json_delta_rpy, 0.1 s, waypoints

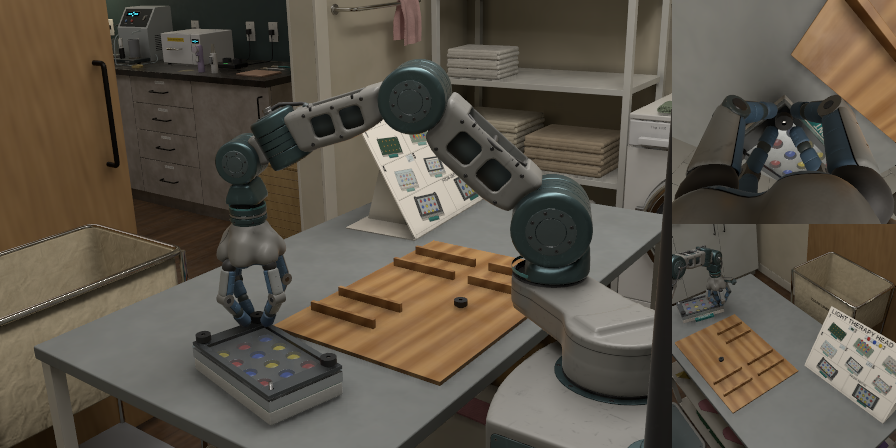R 623 102 72, 0 0 -100, -99 16 0, 31, tips 0 -25 157, 25 0 157, 0 25 158, -25 0 158. Base. Camera -276 959 634, 61 -73 -32, -78 -63 -5

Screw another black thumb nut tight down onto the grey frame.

{"arm": {"position": {"x": 0.6, "y": -0.3, "z": -0.7}, "rotation": {"roll": 0.2, "pitch": -0.2, "yaw": 20.5}, "grip": 0.14, "thumb": {"thumb_x": 0.0, "thumb_y": 5.0, "thumb_z": 0.0}, "index": {"index_x": -5.0, "index_y": 0.0, "index_z": 0.0}, "middle": {"middle_x": 0.0, "middle_y": -5.0, "middle_z": 0.0}, "ring": {"ring_x": 5.0, "ring_y": 0.0, "ring_z": 0.0}}, "base": {"forward": -0.1, "left": 0.0, "turn_left": 0.0}}
